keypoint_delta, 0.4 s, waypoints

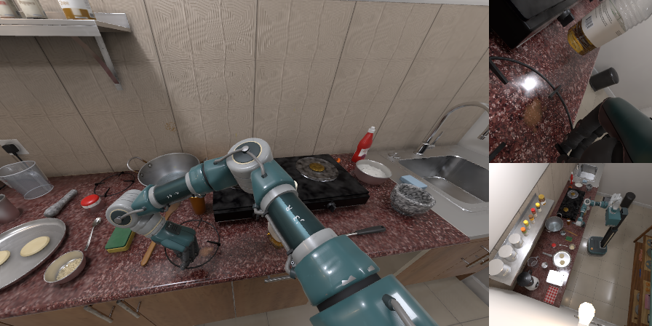R -178 516 239, 1 96 -27, 99 2 13, 0, tips 16 40 124, 20 55 126, 3 53 124, -12 46 121, -28 50 109. Base. Head -21 35. Camera 1430, 0 58 82, 100 0 0

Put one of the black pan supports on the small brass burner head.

R504384522519504515518501519t500517493i499484494m500497498r500499500l500500500 B500500500 E501500
